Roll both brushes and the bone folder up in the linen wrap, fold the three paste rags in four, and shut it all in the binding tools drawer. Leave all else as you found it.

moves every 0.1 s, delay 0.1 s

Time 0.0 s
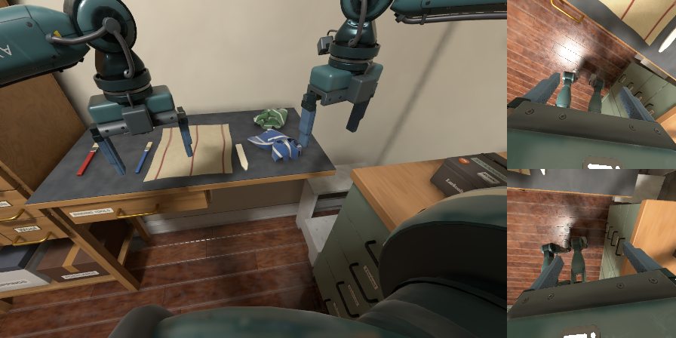C542 R537555340501600501590499543110e600497300 L454562329501600500590499543110e403519274 E474542

hold
B504502497
B513506488
B527512476
B540517464
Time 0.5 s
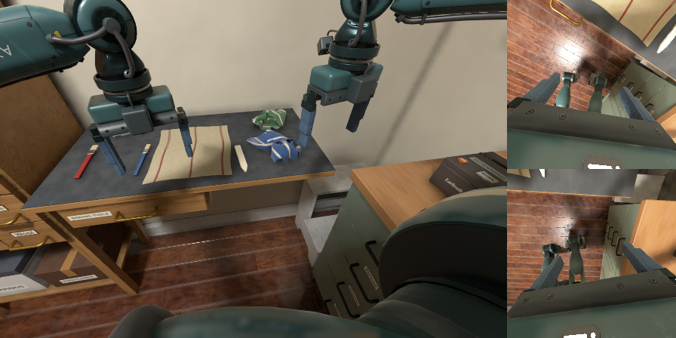C542 R537555340500600501590499543110e601497301 L454562329500600500590499543110e404519273 E474542

B550521455
B556523450
B558523448
B556523450
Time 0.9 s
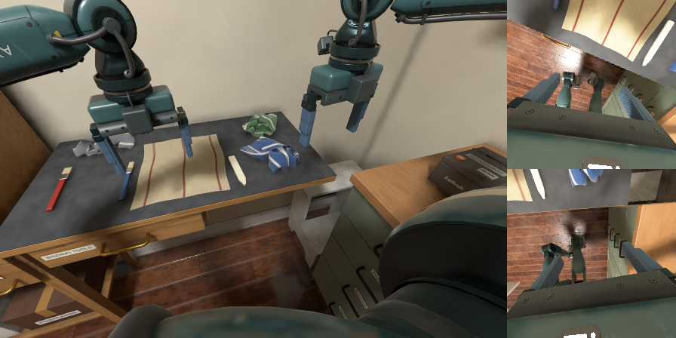C542 R537555340500600501590499543110e602497300 L454562329501600500590499543110e405519271 E474542

B550521455
B541517463
B530512473
B517507485
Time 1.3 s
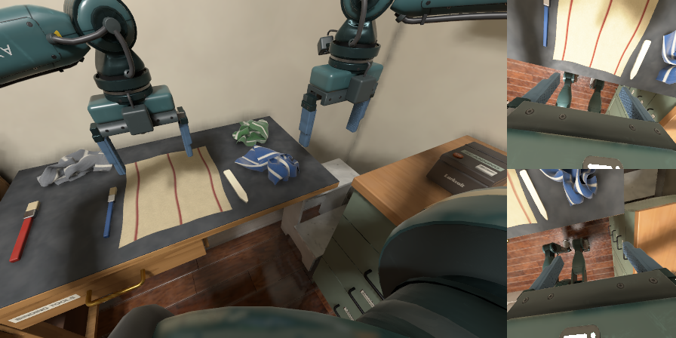C542 R537555340501600500590499543110e602497300 L454562329501600500590499543110e405519272 E474542

hold
hold
hold
hold
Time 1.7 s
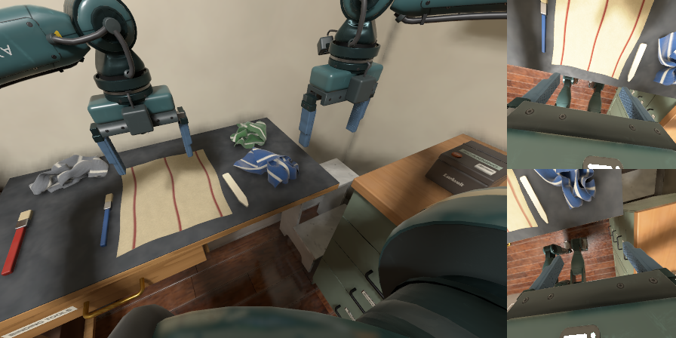C542 R537555340500600501590499543110e600497301 L454562329501600500590499543110e403520275 E474542

hold
hold
hold
E509500
E532500
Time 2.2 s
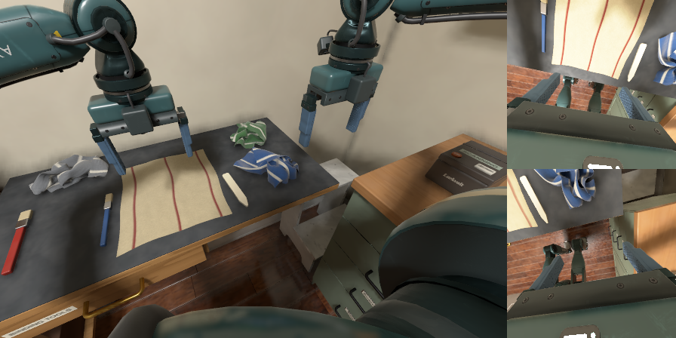C542 R537555340501600501590499543110e601497300 L454562329501600500590499543110e403519275 E474542

E563501
E586501
E591501
E572501
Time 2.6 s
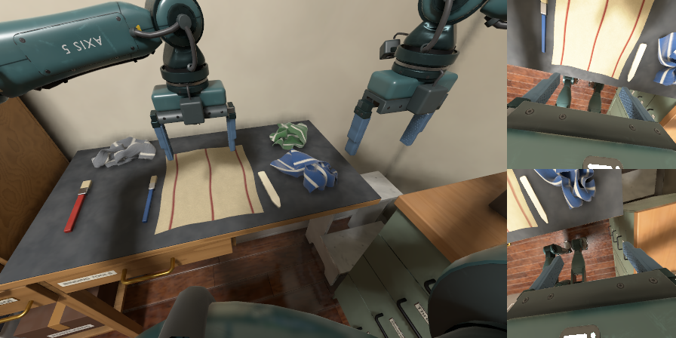C542 R563555327501600500598499519110e614497273 L480562337501600500598499520110e417519297 E489542

hold
hold
hold
hold
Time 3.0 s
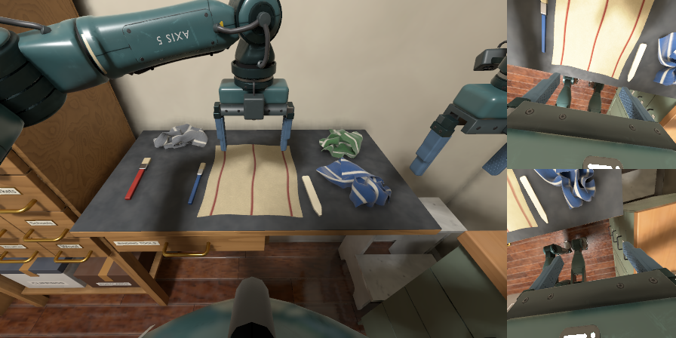C543 R580555313501600500600499500110e620497250 L500562339501600500600499500110e431519312 E500542

hold
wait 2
L499519500
L498539500
L497550501
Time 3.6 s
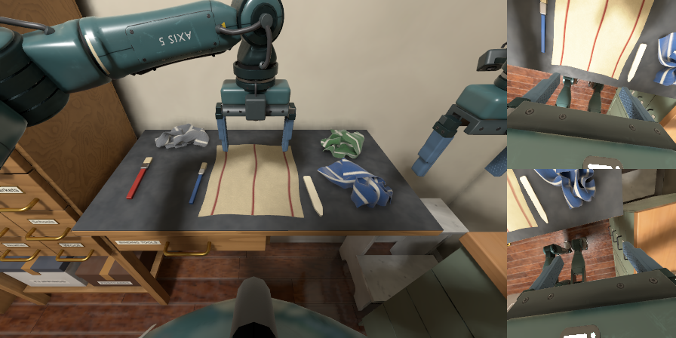C543 R580555313501600500600499500110e620497250 L501564339501600500600499500110e431521312 E500542

L498548501
L498548500
L498548500
L498548500
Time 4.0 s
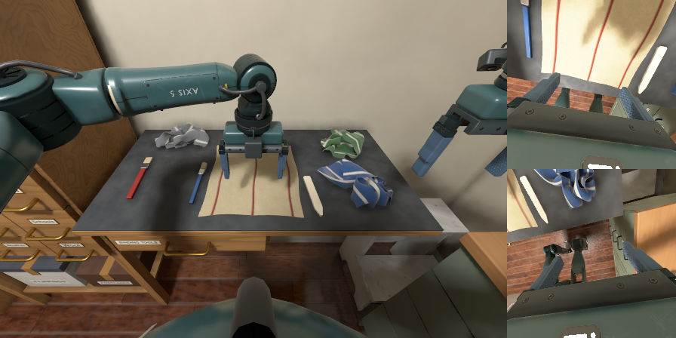C543 R580555313501600500600499500110e620497250 L500585340501600500600499500110e429531314 E500542

L498545500
L498531500
L499516501
L500508501
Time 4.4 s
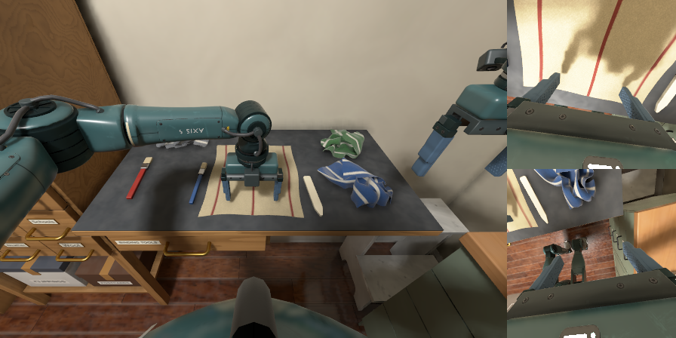C543 R580555313501600500600499500110e620497249 L499603340500600500600500500110e428540314 E500542

L500508500
L500508500
L500507500
hold
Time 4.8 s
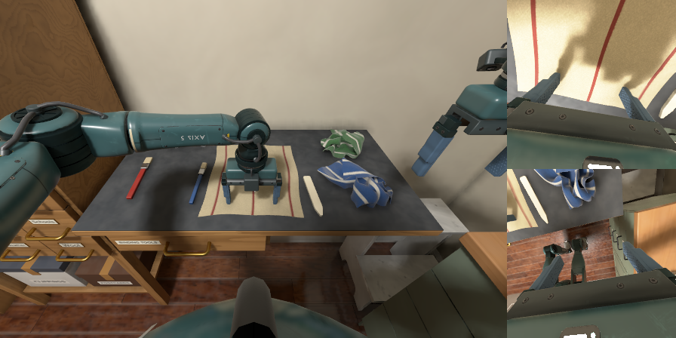C543 R580555313501600500600499500110e620497250 L499606340500600500600500500110e429542314 E500542

L500504499
hold
hold
L500503497
L500502494
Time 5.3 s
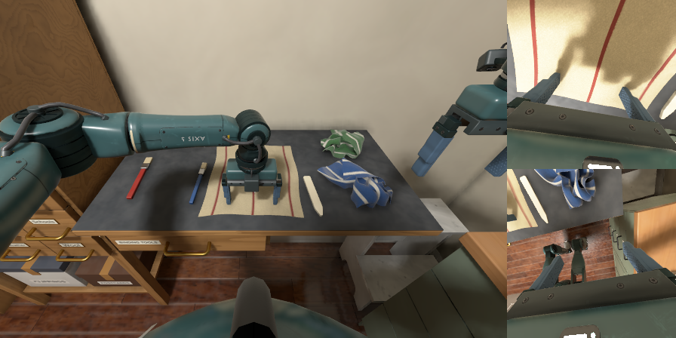C543 R580555313501600500600499500110e620497250 L499606340500600500600500500110e429542314 E500542

L500502491
L500502491
L500502491
L500502491
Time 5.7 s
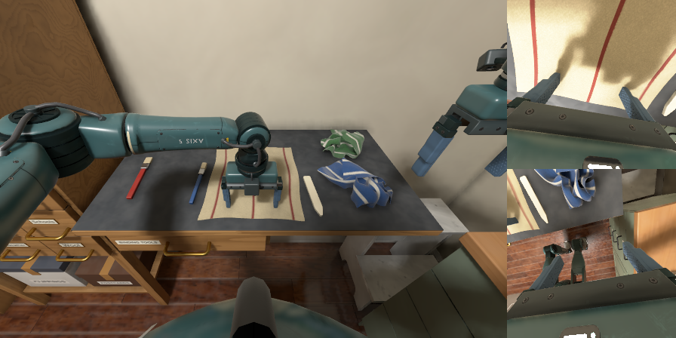C543 R580555313501600500600499500110e620497250 L499606337500600501600500500110e428542314 E500542

L500502491
L500502491
L500502491
L500502492
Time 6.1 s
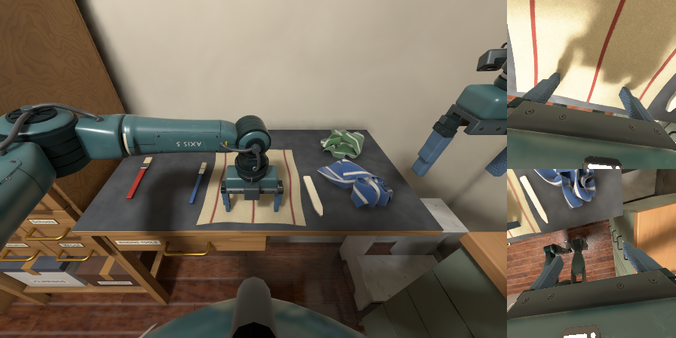C543 R580555313501600500600499500110e620497250 L499606334500600501600500500110e427542314 E500542

L499502494
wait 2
L500502499
L500500500
L497488501
